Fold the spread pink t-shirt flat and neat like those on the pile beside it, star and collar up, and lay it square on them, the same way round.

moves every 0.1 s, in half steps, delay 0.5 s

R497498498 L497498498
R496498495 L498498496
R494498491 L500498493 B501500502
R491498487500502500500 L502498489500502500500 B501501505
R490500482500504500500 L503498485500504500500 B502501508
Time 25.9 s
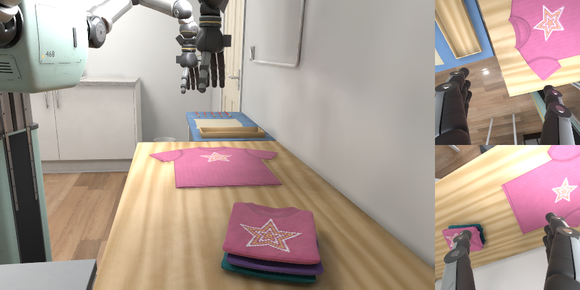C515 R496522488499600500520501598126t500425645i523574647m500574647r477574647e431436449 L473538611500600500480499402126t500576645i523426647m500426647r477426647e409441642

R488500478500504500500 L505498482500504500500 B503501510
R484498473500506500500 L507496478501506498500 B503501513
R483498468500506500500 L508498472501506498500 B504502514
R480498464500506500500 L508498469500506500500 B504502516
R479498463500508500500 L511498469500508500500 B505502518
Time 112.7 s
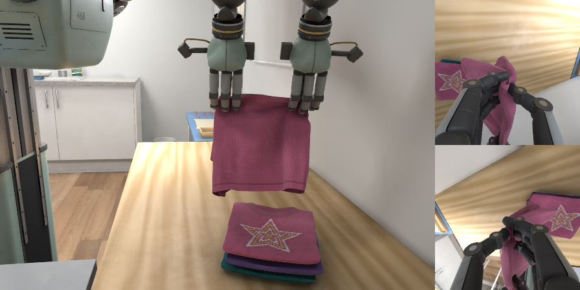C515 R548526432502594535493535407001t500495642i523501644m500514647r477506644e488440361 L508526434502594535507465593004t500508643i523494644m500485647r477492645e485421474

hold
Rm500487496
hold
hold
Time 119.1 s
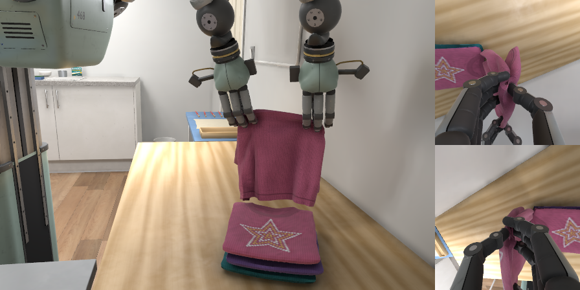C515 R558538438516595528482531406001t500495643i523501644m500514648r477506644e492448369 L518538445533591524518469593004t500507643i523495644m500485647r477492645e489422483

R493508477 L492508479498502496500
R493508477 L492508479499502494500
R492508479 L493510477
R493508477 L493508477499500497500
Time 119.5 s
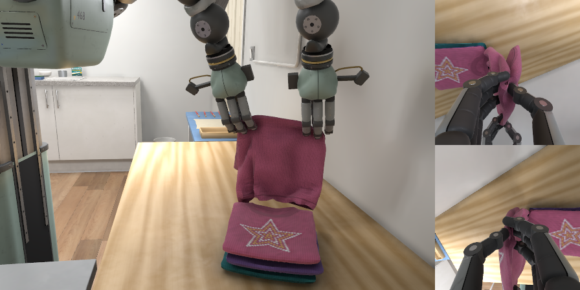C515 R557540432517595528482531407001t500495643i523501644m500514648r477506644e491449365 L517540440535591524518469593004t500507643i523495644m500485647r477492645e490427480

R493508477499500497500 L492508479499502497500
R494506487 L494504487499502497500
R497500498500500500500 L497500498
hold
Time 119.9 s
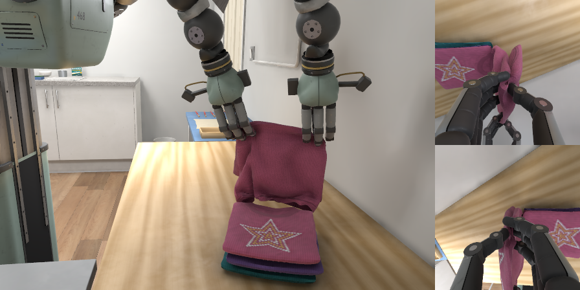C515 R556542427517594528482531407001t500495643i523501644m500514648r477506644e489450360 L516543435538590523518469593004t500507643i523495644m500485647r477492645e489430475

hold
hold
hold
hold
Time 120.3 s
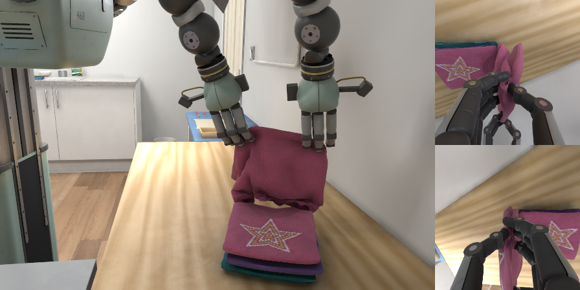C515 R555544423518594528482531407001t500495643i523501644m500514648r477506644e488450357 L516544431539589522518469593004t500507643i523495644m500485647r477492645e488432472

L497498501
L499498502
hold
hold
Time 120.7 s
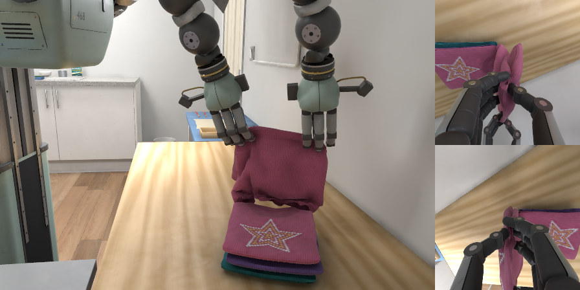C515 R555544424518594528482531407001t500495643i523501644m500514648r477506644e488450358 L516544431539589522518469593004t500507643i523495644m500485647r477492645e488432472

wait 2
R498498503
R498498506 L497498505 B500500498
R498498511 L499498509500498500500 B500500496
R499498513500498500500 L500498512500496500500 B501500494
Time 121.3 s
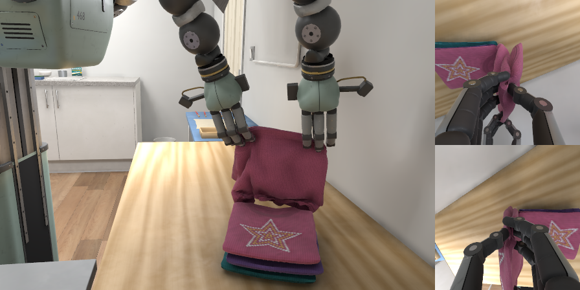C515 R555544424518594528482531407001t500495643i523501644m500514648r477506644e488450358 L516544431539589522518469593004t500507643i523495644m500485647r477492645e488432472

R501498517500496500500 L499498513 B501501492
R501498520500496500500 L499498516500496500500 B501501491
R500498526500496500500 L500498519498494499500 B500501489
R499498531500494500500 L500498522 B501501487
R501498532498494499500 L499498523500494500500 B501502485
R503498535498494499500 L500498526500492500500 B501502484
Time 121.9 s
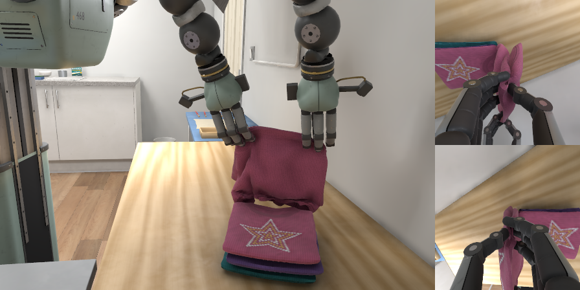C515 R555544424518594528482531407001t500495643i523501644m500514648r477506644e488451358 L516544431539589522518469593004t500507643i523495644m500485647r477492645e490432471

R503500535500494500500 L502498527501494498500 B501501483
R503498540500492500500 L502498530501494498500 B501501481
R503498540501492498500 L501498532500492500500 B501502480
R502498544501492498500 L500498533500490500500e508494517 B501502479
